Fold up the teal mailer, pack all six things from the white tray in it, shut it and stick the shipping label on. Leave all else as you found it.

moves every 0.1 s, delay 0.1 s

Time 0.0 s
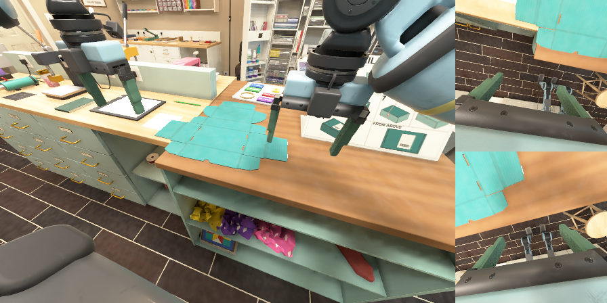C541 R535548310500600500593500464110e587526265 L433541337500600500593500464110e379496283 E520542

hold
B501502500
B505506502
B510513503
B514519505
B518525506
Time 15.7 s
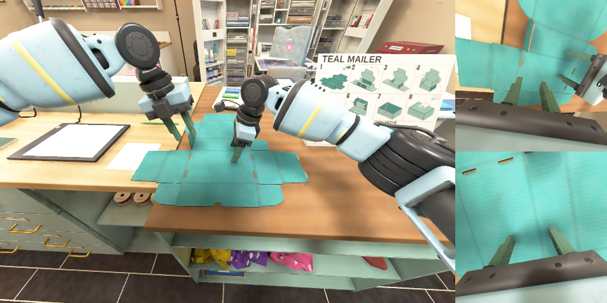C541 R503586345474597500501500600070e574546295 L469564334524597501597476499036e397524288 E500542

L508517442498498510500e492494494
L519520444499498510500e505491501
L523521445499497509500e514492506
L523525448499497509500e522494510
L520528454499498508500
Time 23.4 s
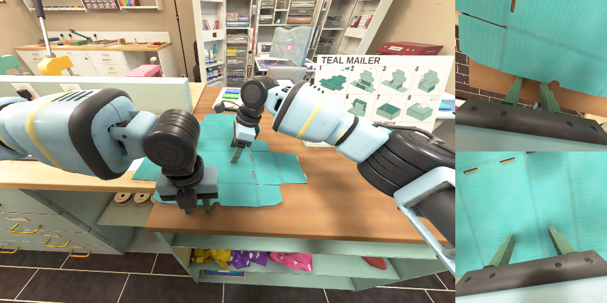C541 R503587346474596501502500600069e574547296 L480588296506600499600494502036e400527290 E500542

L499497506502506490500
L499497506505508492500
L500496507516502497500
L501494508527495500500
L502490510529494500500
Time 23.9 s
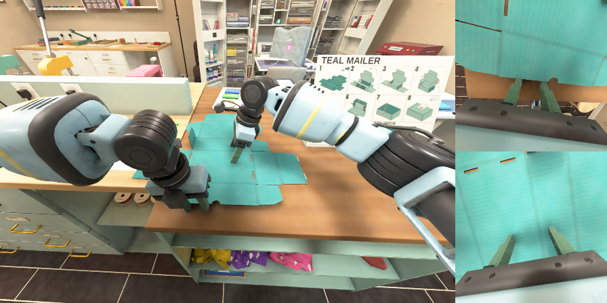C541 R503587346474596501502500600069e574547296 L480587296520598507598481492036e392530286 E500542

L502486513524495499500e505483499
L502484516517497499500e504486499
L502483519511498499500
L502484522506498500500
L502485526503497500500
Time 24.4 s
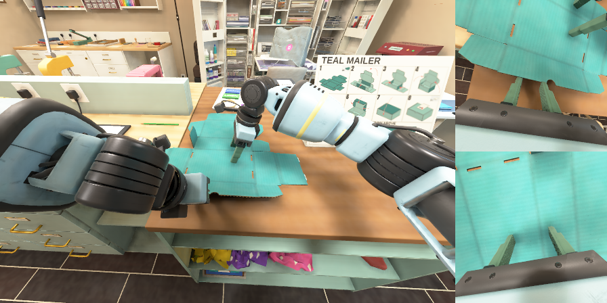C541 R503587346474596501502500600069e574546296 L480580301519589542598482494036e393523285 E500542

L502490528
L501495529
L500501529
L500507530e504503503
L500513528
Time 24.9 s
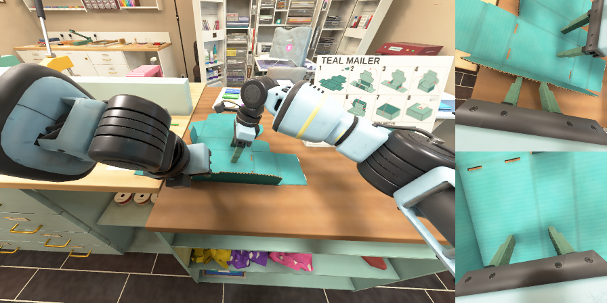C541 R503587346474596501501500600068e574547296 L481573313519587546598481496037e393521285 E500542

L499518524
L499521518
L500518516500499501500
L500512512
L500509508
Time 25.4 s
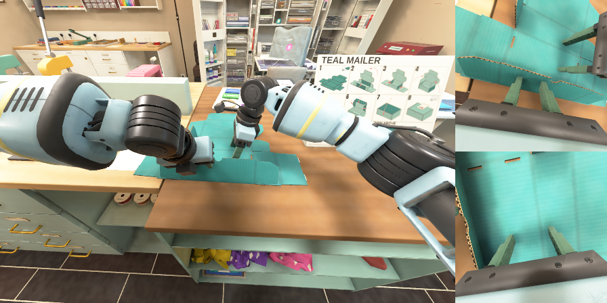C541 R503587346474596501501500600068e574546295 L481578323518587546598482496036e395524287 E500542

L499506504
hold
hold
hold
hold
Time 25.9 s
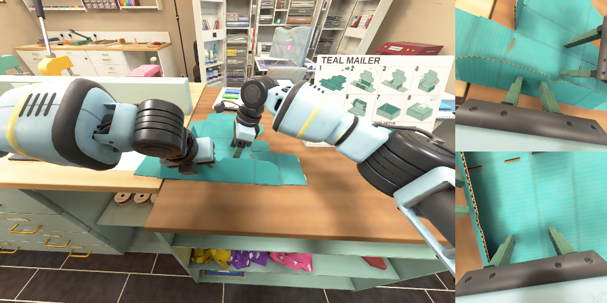C541 R503587346474596501501500600069e574547296 L481580325517587547598482496036e395526287 E500542

hold
L499494497498502500465
L497483491496503500500
L492472482492504502500e492482491
L485470473487505504500e490479488
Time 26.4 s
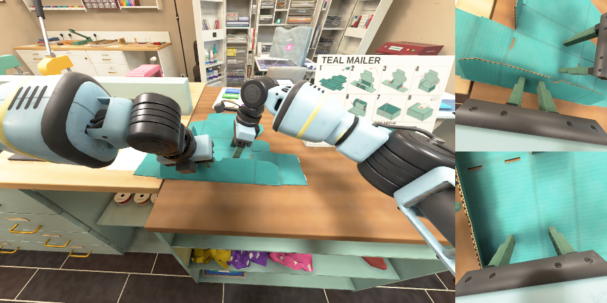C541 R503587346474596501501500600069e574546295 L481577323518588544598483495019e394524286 E500542

L473481466483504507500e485485486
L461499463482503510500e480495485
L456514471489502510500
L457525483497501508500
L467530496502500505500
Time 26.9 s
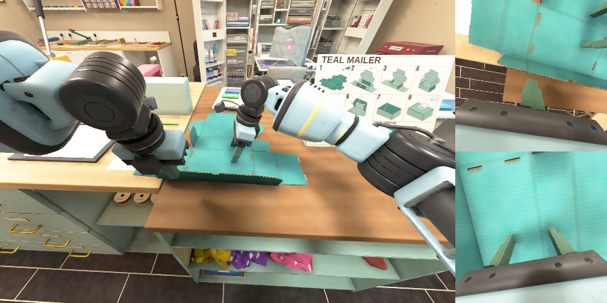C541 R503587346474596501501500600069e574546295 L465571307507598521600495492000e385519279 E500542

L480530507503499503500
L490519518
L495507525e500503502
L497501529498500498500e503500503
L499500531496500496500
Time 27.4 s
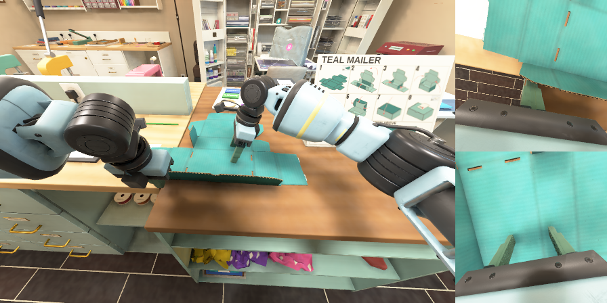C541 R503587346474596501501500600069e574546295 L454583312502597524600500492000e379526276 E500542

L506500531493501494500
L514499530491501492500
L521500526490501491500
L526500521490501491500
L529500514490502491500
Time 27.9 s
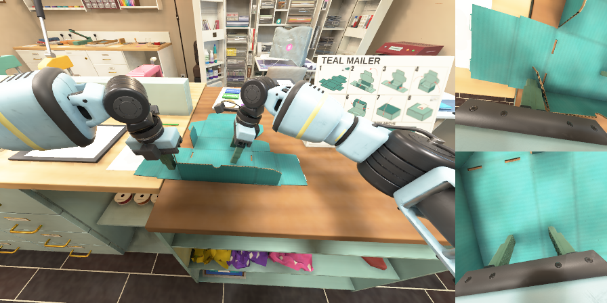C541 R503587346474596501501500600069e574547295 L459583327513599510599487492000e386529282 E500542

L531500507492502491500e518505512
L530500497496501491500
L527500489499500491500
L521500485500500492500
L514501485500500494500
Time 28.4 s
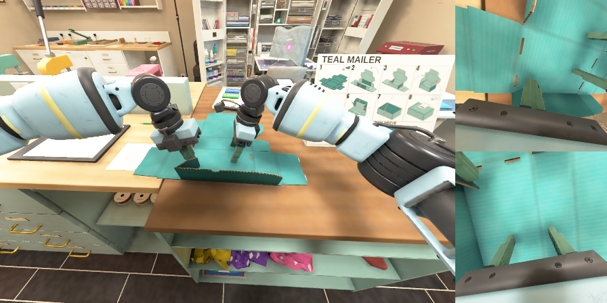C541 R503587346474596501501500600069e574546295 L475582328529596498595471492000e394532287 E500542

L508501487
L504501490
L502501495
L501500500
L502494509499500500500
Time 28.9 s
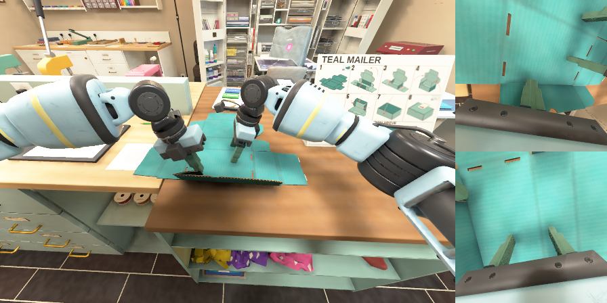C541 R503587346474596501501500600069e574546295 L479582322534594498594466492000e392533286 E500542

L503487518500503500500
L507482522506518501500e519491509
L510481519511532503500e523488510
L508487512509524502500
L503496505504509501500
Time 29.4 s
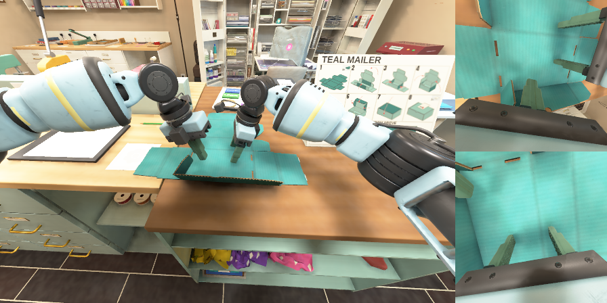C541 R503587346474596501501500600069e574546295 L482575330532595497589469467000e399530290 E500542

hold
L500500500500500500500
hold
hold
hold
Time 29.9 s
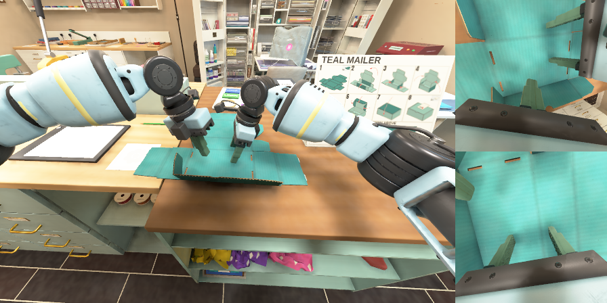C541 R503587346474596501501500600069e574546295 L483574331531595498586471458000e401529290 E500542

R499497498500500499460 L500501501502507500540
R499482498500500499460 L501500502505516500540
R499460499501500500460 L503500502507524500540
R503447497500503500460 L504499501509530500540
R514451486497514498466 L504499502510534501540e507501503
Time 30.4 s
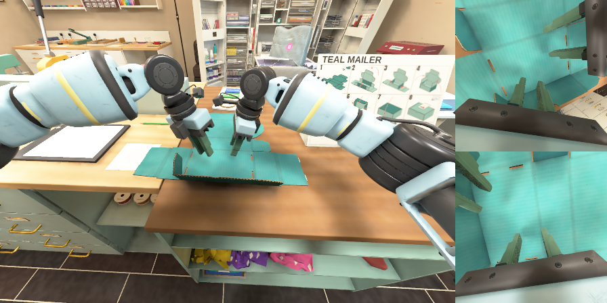C541 R502579345475597500501500600034e573542295 L483574331530595497575474440030e402530291 E500542

R526463472495525496500e529480493 L504499503511536501500e509498503
R535477463494534495500e540485489 L504499502511536501500
R539486458492539495500 L504500502511536500500
R536495457492541495500 L504511502510534500500
R529498459493541494500 L503522502509530501500
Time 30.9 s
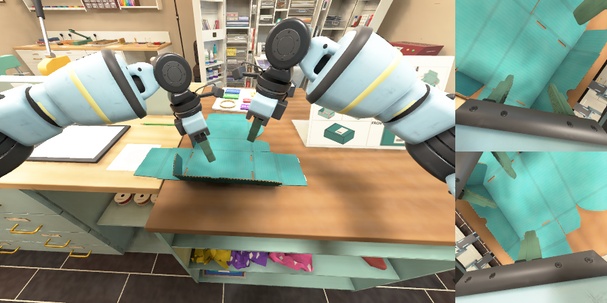C541 R516561330481598503547507588000e588534291 L485574332527596497522491403070e406531292 E500542

R519502462494541494500e520492490 L502528502506519501500
R510506464495541494500e514486492 L500528501
R505509465495542494500e510482492 L500522500
R504511466497540495500e506486494 L500515500500500500500
R504524469505533497500e509496494 L500513500
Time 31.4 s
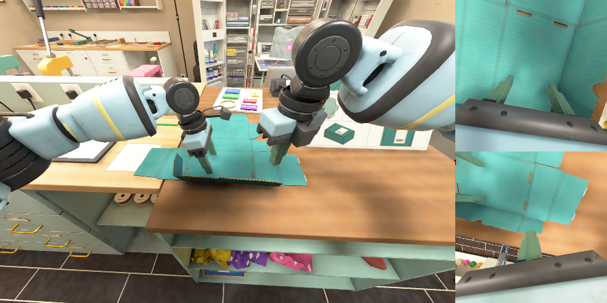C541 R525563310494600503595505529000e599528286 L487586333526597498492500400070e407538293 E500542

R503537475513525498500 L500512500
R503542490515514499500 L500512500
R503539506512505499500
R505525519
R506509526502500500500 L500512500
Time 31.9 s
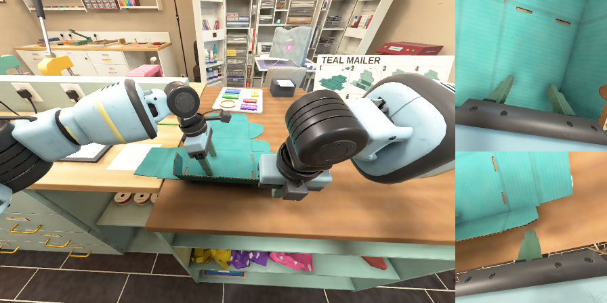C541 R527580301502597522600500492000e602531284 L487587333526597498492501400070e406539294 E500542

R507501530499499502500
R506500531496499505500
R499500533494500507500
R491500533492500509500
R483501529491499510500
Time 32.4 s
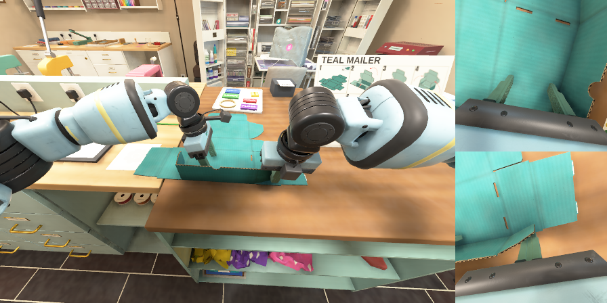C541 R529582316496598519600506492000e604535284 L486587333526597499492501400070e406539294 E500542

R478501525490498510500
R472500518491498510500
R470500511494499510500
R470501501497499510500
R471501494500500509500
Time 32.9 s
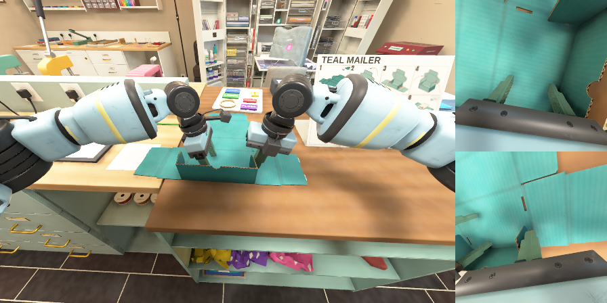C541 R517582327478597503597523492000e596540289 L487587333526597498492501400070e406539294 E500542

R477501489501500508500
R483501487500500506500
R490501489500500503500
R494501491
hold
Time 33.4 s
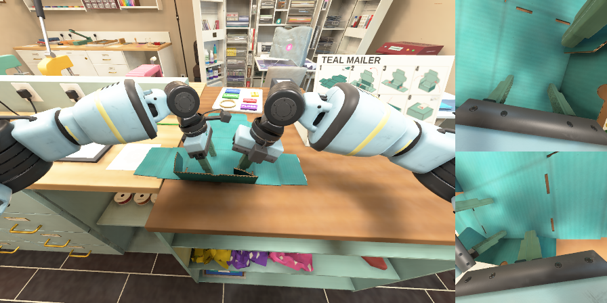C541 R506582322466594503594534492000e594543290 L486587333526597498492501400070e406539294 E500542

hold
R500501501
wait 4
R500502502
hold
hold
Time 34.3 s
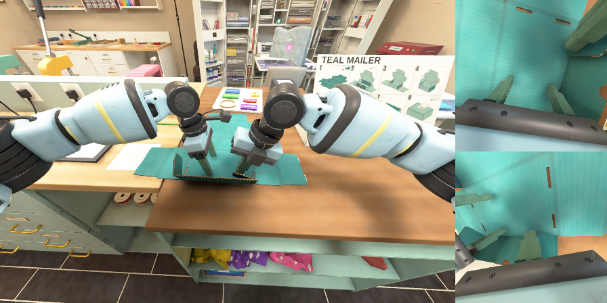C541 R505582320466594503594534493000e594544290 L486587333526597498492501400070e406539294 E500542

hold
R502492510
R506483520
R514474529500500498500e495482502
R525472534499500496500e496477501
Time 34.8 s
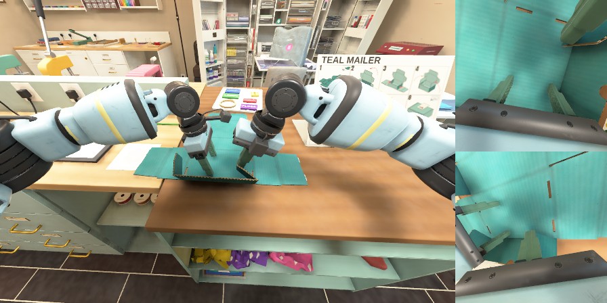C541 R507577326466594503594534493000e593542290 L487587333526597498492501400070e406539294 E500542

R537481538499500492500
R546495538499500489500
R550505538500500487500
R550511537500499486500
R544520535500496485500
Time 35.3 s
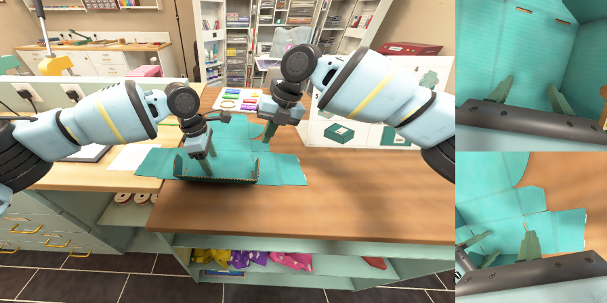C541 R530572345483599501598517493000e591535290 L486588333526597498492501400070e406539294 E500542

R535529531500493486500
R521534520500494490500
R509533509500497495500
R502524504e499507501
R500515502
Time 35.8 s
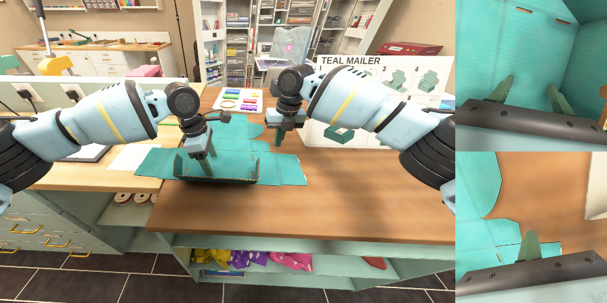C541 R542586355500600499600500501000e586538292 L486588333526597498492501400070e406539294 E500542

R499509501
R500509501
hold
hold
R495504503
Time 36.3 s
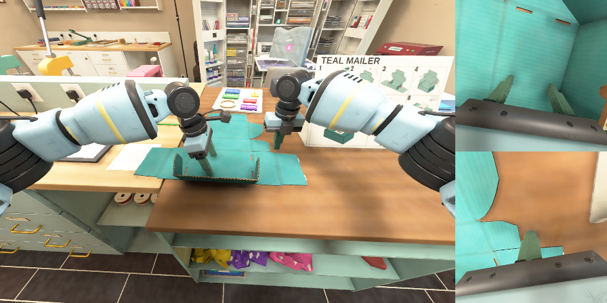C541 R542588355500600500600500501000e586539293 L487588334526597499492501400070e406539294 E500542

R490501504
R488501504
R491500502
R495500501
R495500501502500500500
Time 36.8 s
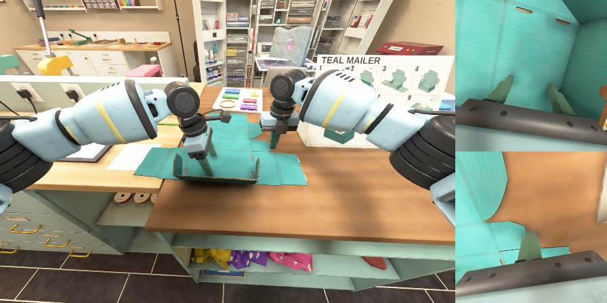C541 R539588356500600500600500500000e583539294 L486588333526597498492501400070e406539294 E500542

R496500502510500499500
R496499502518500500500
R496498501522502502500
R495498500521505506500
R494496500514506515500e529505487
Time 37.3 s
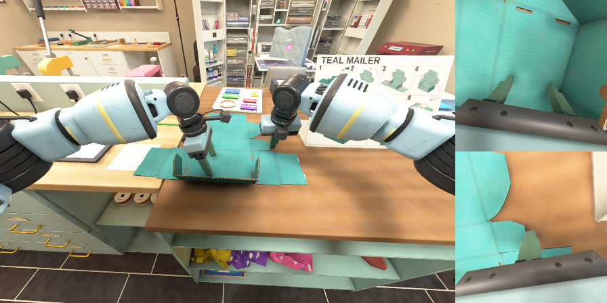C541 R538588356502597526600499497000e592539290 L486588333526597499492501400070e406539294 E500542

R493495500506505522500e529509485
R491493500502502523500e523512487
R490491500501499520500e518510489
R488488500498497514500
R486488500495497509500
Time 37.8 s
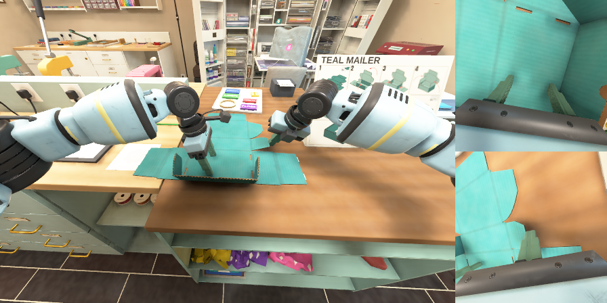C541 R536583356473589537594532492000e605543283 L486587333526597499492501400070e406539294 E500542

R482488500493496505500
R481490501491496502500
R483490502490496499500
R482492502490496497500
R476495503494498498500
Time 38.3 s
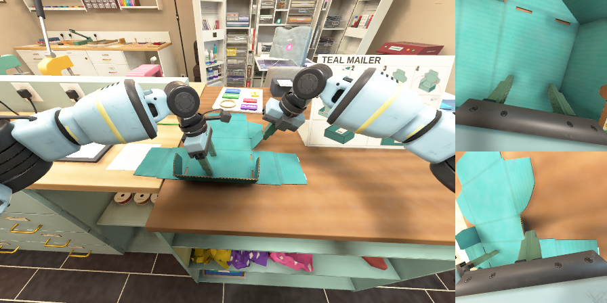C541 R528577356467592521593536493000e598541287 L486587333526597499492501400070e406539294 E500542

R471499503
R469506503499500500500
R469512503
R473517503
R478518503e486505503
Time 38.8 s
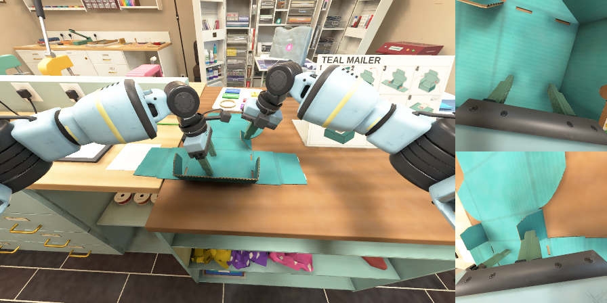C541 R513579357468593516594534493000e584540293 L486587333526597499492501400070e406539294 E500542

R487517502
R494513502
R499508502
hold
R500502501
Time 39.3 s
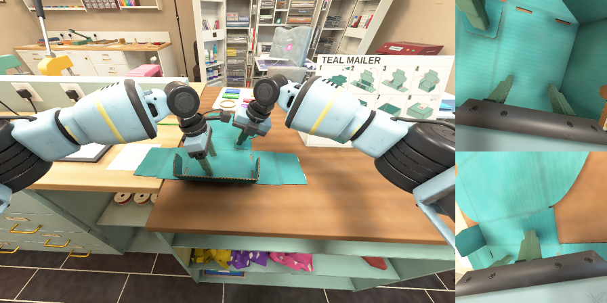C541 R508585358467593516594534492000e579543295 L486587333526597499492501400070e406539294 E500542

hold
R500500501500499500540
R501489502499496499540
R502476502497493498540
R501459502496487497540
R502452502496482496540
R505462500498473494540
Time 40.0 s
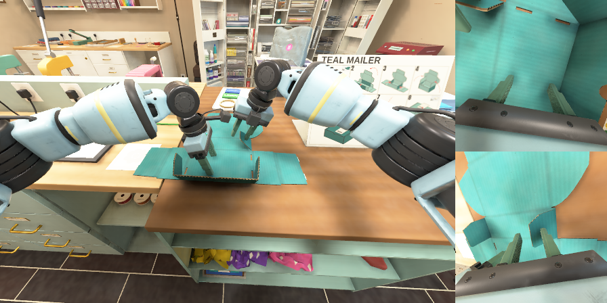C541 R508575358468594510595532502046e575537295 L486587333526597499492501400070e406539294 E500542

R509480499501465492540
R512493499504461492531e483486500
R513499499505460492500
R513502499506460492500
R512503500506460492500
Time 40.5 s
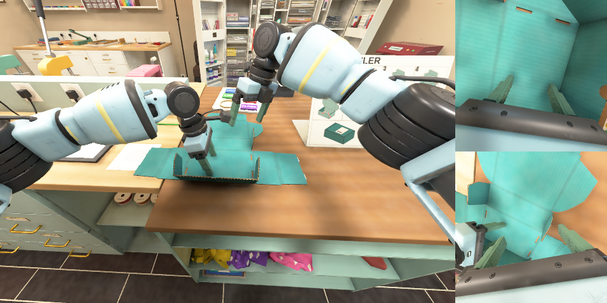C541 R513564357480598496579519559106e563528296 L486588333526597499492501400070e406539294 E500542

R513502500506460492500
R513504501506461492500
R511515501505466492500e508502501
R508526501504472494500e510508502
R505532501502483497500e512515501
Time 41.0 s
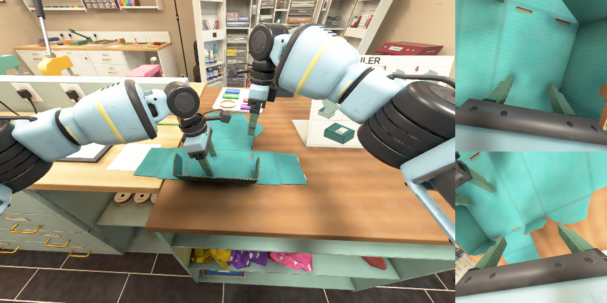C541 R520567357497600498522502598106e564528296 L486588334526597499492501400070e406539294 E500542

R503531502e509516501
R500518502
R500507501
hold
hold
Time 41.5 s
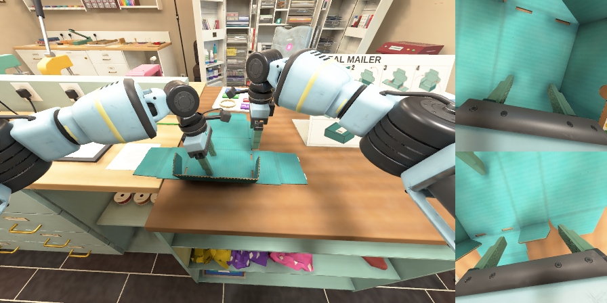C541 R521577356500600500507500600106e567533296 L486587333526597499492501400070e406539293 E500542

R499505497
R497508493
R498506493
R499501494
R500497494
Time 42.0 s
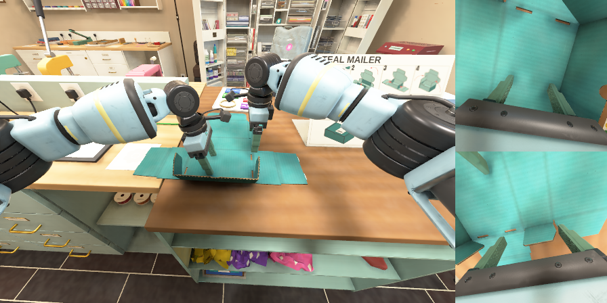C541 R520579354500600500507500600106e570534296 L486587333526597499492501400070e406539293 E500542

R499493494
R499488491497500500500
R499485488493500500500
R498484484491499500500
R498486481490499500500
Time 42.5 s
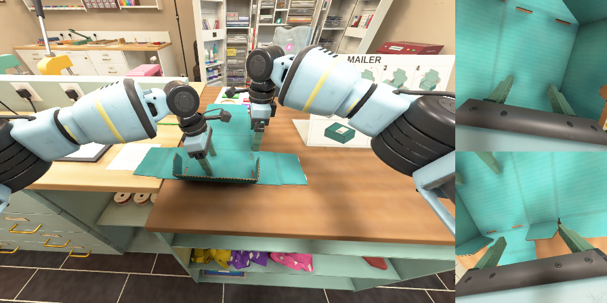C541 R520573350500600497508503600107e571532295 L486587333526597499492501400070e406539293 E500542

R498490478489499500500
R498493477490500501500e502493499 Le500505500
R498497477492500500500e507490497 Le501505500
R498501478494499500500e510490496
R498506480e511492497 Le500502500
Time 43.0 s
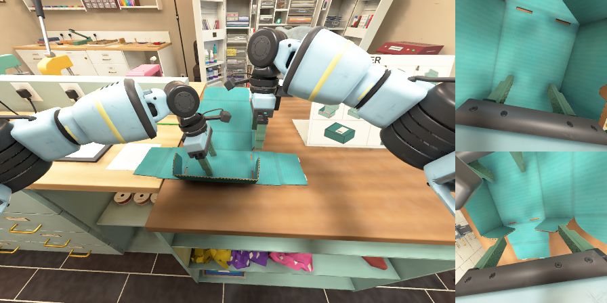C541 R519566340499599486507514599107e573527295 L486587333526597498492501400070e406539294 E500542

R499509482498500500500e513498497
R500512486502500500500e517501496
R500515489506500500500
R500516494506500499500
R500515499504500499500
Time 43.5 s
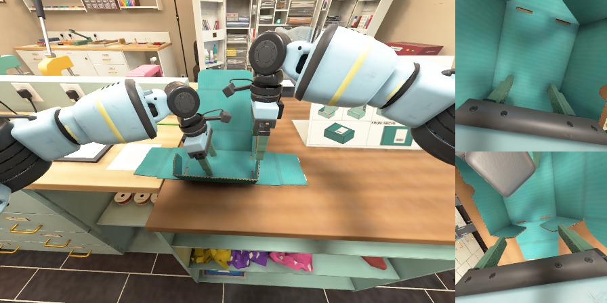C541 R519567332499600493507507600106e581524292 L486588334526597499492501400070e406539294 E500542

hold
hold
hold
R501513503498500500460
R501515506500500500460
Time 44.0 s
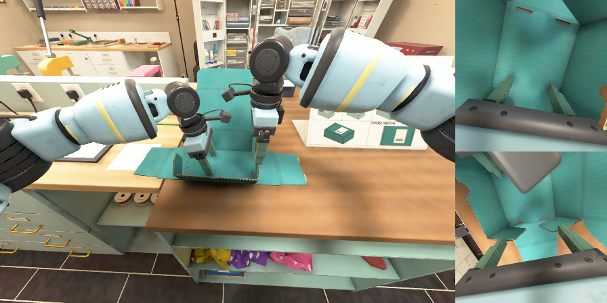C541 R519569332500600500507500600106e583524292 L486588334526597499492501400070e406539294 E500542

R501516505501500499460
R500516502502500499468 L500510500
R501516501501500499500 L500500500
R501515501500500500500 L500486500
L501465500
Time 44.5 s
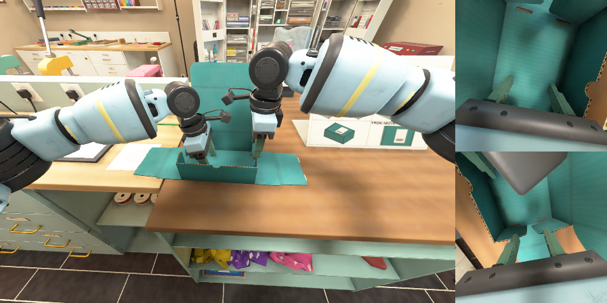C541 R518571333500600506507494600049e584524291 L486587333526597498492500400071e406539294 E500542

L499450501500499500500e502472498
L492447501499493501500
L482453501497485502500
L469472502495474503500
L459490503493466505500
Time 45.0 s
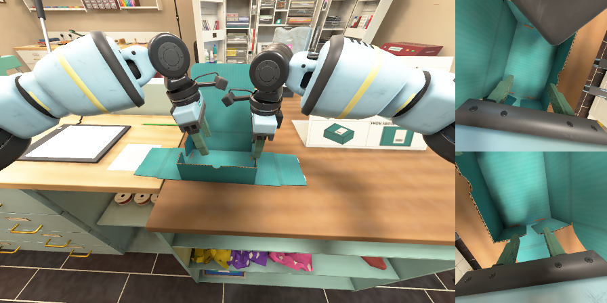C541 R519571334500600507507493599049e585525291 L483565333524597499503498400070e406527292 E500542

L455500503492463506500e476492487
L455501503493462506500e476492486
L453502502493462506500e477494486
L452505503493462506500e478496486
L450514507495465506500
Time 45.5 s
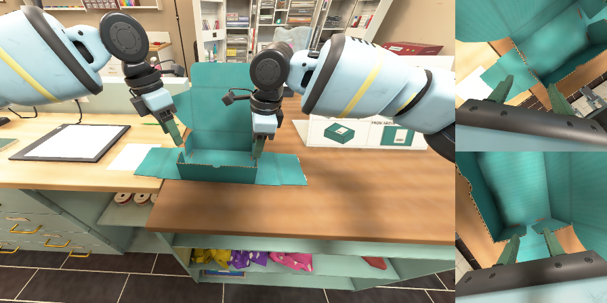C541 R519571334500600507507493599049e585524291 L459561334515599501565491425070e393522285 E500542

L448523511497469507500
L449529512498473506500
L453529513498477505500
L461525511499482505500e490507494
L471519509499487504500e493502494
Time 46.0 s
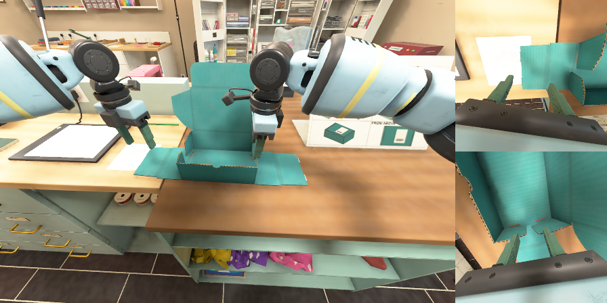C541 R519571334500600507507493599049e585524291 L432572339504600500596496472070e382527279 E500542

L485510505500493502500e496501497
L495504503e499502500
hold
hold
L501501501
